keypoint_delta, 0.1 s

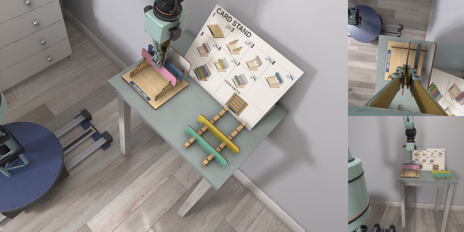R 60 825 720, -1 100 0, 71 0 70, 3. Base. Camera 947, 12 86 50, 99 -14 0

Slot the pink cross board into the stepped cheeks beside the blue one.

R500511500503500503497500497
